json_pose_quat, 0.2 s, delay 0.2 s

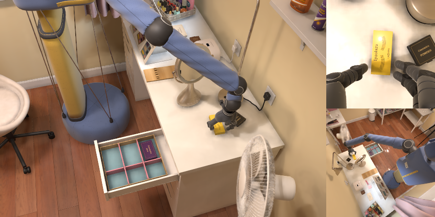R 757 -752 186, -2 20 -98, 100 6 -1, 64, tips 0 -43 176, 15 43 178, -15 43 178. Base. Camera 290 -1694 1558, 10 62 -77, 99 -14 2
{"arm": {"position": [0.757, -0.752, 0.186], "rotation": [0.075, -0.682, -0.724, -0.064], "gripper": 0.064, "thumb": [0.000, -0.043, 0.176], "index": [0.015, 0.043, 0.178], "middle": [-0.015, 0.043, 0.178]}, "base": [0.000, 0.000, 0.000]}

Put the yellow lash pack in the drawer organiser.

{"arm": {"position": [0.757, -0.752, 0.163], "rotation": [0.072, -0.683, -0.724, -0.064], "gripper": 0.069, "thumb": [0.000, -0.047, 0.176], "index": [0.015, 0.045, 0.178], "middle": [-0.015, 0.045, 0.178]}}
